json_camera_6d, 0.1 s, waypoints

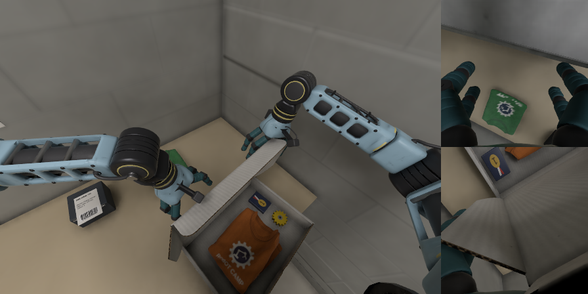R 136 11 559, -22 69 69, -93 7 -36, 101, tips 19 -61 131, 19 56 132, -19 57 132, -19 -56 132. L -77 134 456, 27 55 79, -52 77 -36, 100, tips 19 59 131, 19 -57 131, -19 -56 131, -19 56 131. Base. Head -3 49. Camera 677, 0 -66 -75
{"right": {"position": [0.136, 0.011, 0.559], "rotation": [0.296, 0.725, -0.622, -0.929, 0.068, -0.364], "gripper": 0.101, "thumb": [0.019, -0.061, 0.131], "index": [0.019, 0.056, 0.132], "middle": [-0.019, 0.057, 0.132], "ring": [-0.019, -0.056, 0.132]}, "left": {"position": [-0.077, 0.134, 0.456], "rotation": [0.808, 0.318, -0.497, -0.525, 0.772, -0.360], "gripper": 0.100, "thumb": [0.019, 0.059, 0.131], "index": [0.019, -0.057, 0.131], "middle": [-0.019, -0.056, 0.131], "ring": [-0.019, 0.056, 0.131]}, "base": [0.000, 0.000, 0.000], "head": [-0.052, 0.851]}

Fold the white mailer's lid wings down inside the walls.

{"right": {"position": [0.142, 0.028, 0.560], "rotation": [0.325, 0.718, -0.616, -0.916, 0.077, -0.394], "gripper": 0.102, "thumb": [0.019, -0.059, 0.131], "index": [0.019, 0.059, 0.131], "middle": [-0.019, 0.058, 0.132], "ring": [-0.019, -0.058, 0.131]}, "left": {"position": [-0.066, 0.148, 0.459], "rotation": [0.786, 0.324, -0.526, -0.544, 0.767, -0.340], "gripper": 0.101, "thumb": [0.019, 0.060, 0.131], "index": [0.019, -0.058, 0.131], "middle": [-0.019, -0.058, 0.131], "ring": [-0.019, 0.058, 0.131]}, "base": [0.000, 0.000, 0.000], "head": [-0.064, 0.852]}
